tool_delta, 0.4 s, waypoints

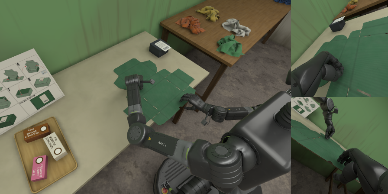R 329 858 617, -42 82 40, -59 -58 56, 40, tips 15 19 125, 21 74 125, 4 74 125, -12 75 122, -28 77 109. L 52 842 717, 18 98 6, -6 7 -100, 0, tips 14 -41 123, 22 -51 125, 4 -50 125, -12 -51 122, -28 -53 109. Base. Camera 1644, 8 79 61, 100 -10 0

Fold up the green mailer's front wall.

R500500500500500500501t500500500i500500500m500500500r500500500l500500500 L498501510t500498499i499502499m500501500r500500500l500499500
